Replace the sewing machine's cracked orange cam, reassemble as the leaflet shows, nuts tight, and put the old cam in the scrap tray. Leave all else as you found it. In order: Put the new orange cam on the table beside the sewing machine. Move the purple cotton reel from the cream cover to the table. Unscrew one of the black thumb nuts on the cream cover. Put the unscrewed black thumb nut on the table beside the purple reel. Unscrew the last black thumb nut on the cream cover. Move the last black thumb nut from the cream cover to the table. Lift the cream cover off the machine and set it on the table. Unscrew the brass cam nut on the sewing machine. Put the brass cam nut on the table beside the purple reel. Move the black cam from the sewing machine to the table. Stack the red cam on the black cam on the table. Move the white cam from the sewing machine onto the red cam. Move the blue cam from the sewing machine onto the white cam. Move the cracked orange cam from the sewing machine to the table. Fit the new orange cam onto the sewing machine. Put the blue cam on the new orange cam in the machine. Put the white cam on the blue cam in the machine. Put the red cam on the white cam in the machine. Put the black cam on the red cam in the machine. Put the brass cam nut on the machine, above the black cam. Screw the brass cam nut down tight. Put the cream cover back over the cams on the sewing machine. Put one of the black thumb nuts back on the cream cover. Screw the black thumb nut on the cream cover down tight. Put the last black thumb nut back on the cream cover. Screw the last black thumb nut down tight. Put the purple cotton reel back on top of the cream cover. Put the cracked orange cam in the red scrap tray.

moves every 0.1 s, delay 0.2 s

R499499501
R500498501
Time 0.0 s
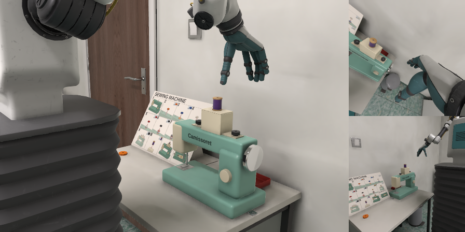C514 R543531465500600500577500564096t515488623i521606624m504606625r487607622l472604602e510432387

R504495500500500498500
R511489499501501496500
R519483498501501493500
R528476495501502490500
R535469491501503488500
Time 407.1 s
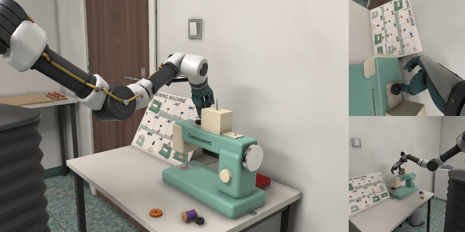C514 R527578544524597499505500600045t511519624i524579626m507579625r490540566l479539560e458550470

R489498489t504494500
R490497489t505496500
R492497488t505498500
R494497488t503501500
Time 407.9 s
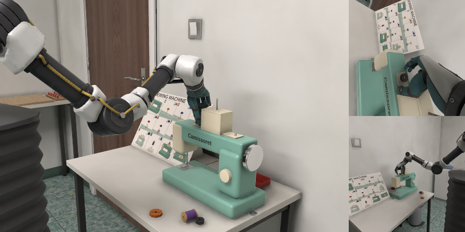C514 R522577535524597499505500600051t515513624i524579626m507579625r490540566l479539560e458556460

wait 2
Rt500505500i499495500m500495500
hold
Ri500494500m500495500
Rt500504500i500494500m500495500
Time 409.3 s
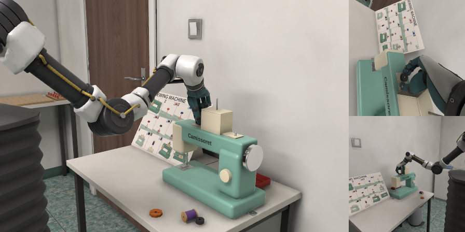C514 R522577535524597499505500600026t515524624i524565626m507565625r490540566l479539560e458556460

Rt500504500
Rt500499500i499500500m500499500
Rt501513497i499493498m499492497r500500499l500501499
Rt502526490i498485495m499485493r500500497l500500497
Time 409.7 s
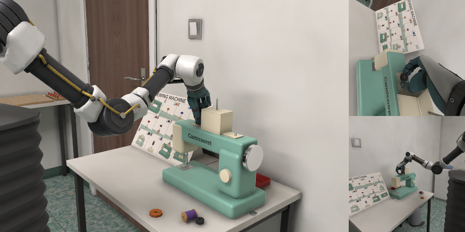C514 R522577535524597499505500600022t515528624i524566625m506565626r490540566l479539560e458556460

Rt504537483i498481493m499481491l501500497
Rt504535484r500500497l501500497
Rt504535484i497482494r500500497l501501497
Rm500482492
Rr500500497l500500498
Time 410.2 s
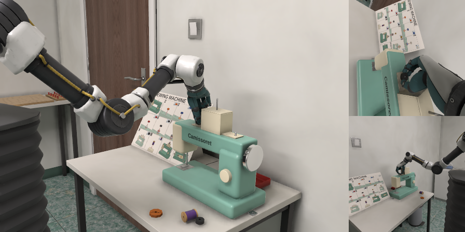C514 R522577535524597499505500600018t515531624i525564625m505564625r490540562l479539556e458556460

Rr500500497l500500498
hold
Rr500501497l500501498
R498498500500502500500
R499498501500506500500
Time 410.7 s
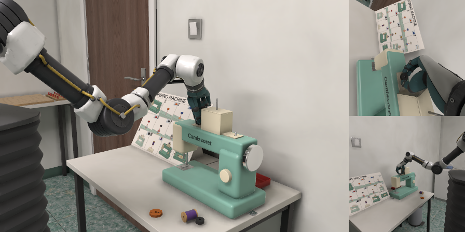C514 R522577535524597499505500600018t515530624i525564625m506564625r490540558l479540553e458556460

R499498501500511500500
R499497501500516499500r499501499l500501499
R499498501500520499500
R499498501500522500500
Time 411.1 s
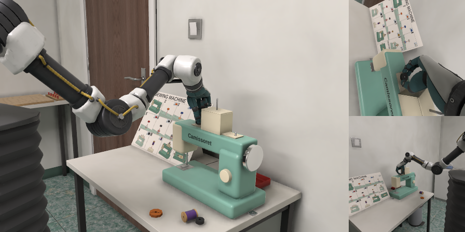C514 R522577535523597495520500598018t515530624i525564625m507563625r490541557l478541552e455558462

R499498501500522500500t505535483i496482493r500502499
R499498501500519500500
R499497501500514499500
R499497501499509499500
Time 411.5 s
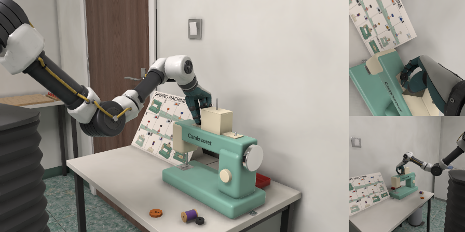C514 R522577535521597489548500588019t515530624i524564625m507563625r490543556l478542551e450559466

hold
hold
hold
R499497500500503500500
